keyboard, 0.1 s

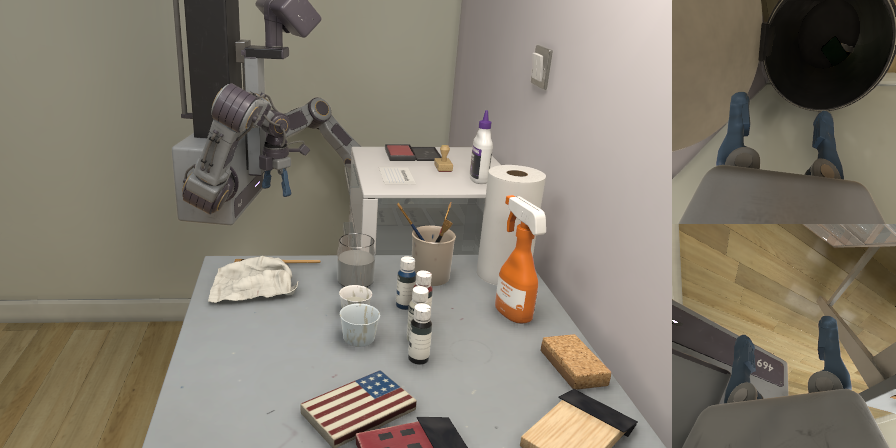R -150 576 1576, 0 100 0, 71 0 -71, 72. L 163 867 2053, 33 94 2, -89 30 36, 72. Base. Camera 1381, 1 40 92, 100 -2 0

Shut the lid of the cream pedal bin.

L> d3 r21 s1
